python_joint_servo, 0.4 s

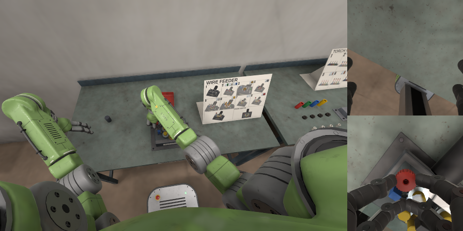R joints -29 -3 67 35 138 121 -143, 488 30 127, 0 0 -100, 65 -76 0, 19, tips 18 -16 145, 18 19 146, -18 5 145, -18 -4 145. L joints 34 -20 84 49 118 150 -156, 419 424 221, 0 0 -100, 49 -87 0, 126, tips 18 74 147, 18 -74 147, -18 -74 147, -18 74 147. Torso joints 848. Base. Head -8 58. Camera 102 -7 830, 52 -8 -85, -14 -99 0
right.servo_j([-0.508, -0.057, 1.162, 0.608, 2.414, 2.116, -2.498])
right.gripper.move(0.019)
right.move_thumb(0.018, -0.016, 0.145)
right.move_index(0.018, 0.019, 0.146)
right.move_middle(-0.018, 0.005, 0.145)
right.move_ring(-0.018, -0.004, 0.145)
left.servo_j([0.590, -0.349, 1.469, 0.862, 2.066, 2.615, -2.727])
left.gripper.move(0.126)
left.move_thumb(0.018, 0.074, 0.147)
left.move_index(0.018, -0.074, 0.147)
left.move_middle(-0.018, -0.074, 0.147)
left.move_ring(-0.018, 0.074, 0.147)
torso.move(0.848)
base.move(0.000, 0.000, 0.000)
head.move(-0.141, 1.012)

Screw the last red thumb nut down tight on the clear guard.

right.servo_j([-0.531, -0.048, 1.089, 0.712, 2.383, 2.166, -1.912])
right.gripper.move(0.004)
right.move_thumb(0.018, 0.017, 0.125)
right.move_index(0.018, -0.028, 0.113)
right.move_middle(-0.018, -0.038, 0.107)
right.move_ring(-0.018, 0.040, 0.107)
left.servo_j([0.591, -0.354, 1.472, 0.865, 2.065, 2.616, -2.729])
head.move(-0.143, 1.009)
